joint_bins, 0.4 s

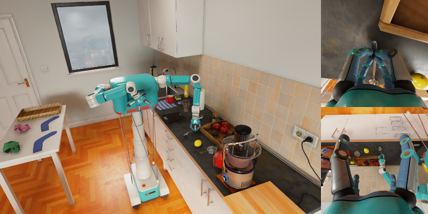R joints 90 39 -58 96 103 -80 -57, 433 -6 394, 1 43 -90, -70 65 31, 126, tips 0 -73 123, 72 0 123, 0 72 123, -72 0 123. L joints 59 83 -101 103 -97 43 93, 346 475 33, 1 -1 -100, 51 86 -1, 9, tips 0 10 121, 13 0 123, 0 -12 122, -9 0 120. Torso joints 608. Base. Camera 1760 -335 1046, -86 29 -43, 35 94 -6

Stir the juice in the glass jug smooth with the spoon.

128 128 128 128 128 128 128 255 128 128 128 128 128 128 128 128 128 128 128 128 137 143 134 140 139 142 119 0 128 128 128 128 128 128 128 128 128 128 128 128 128 128 128 128
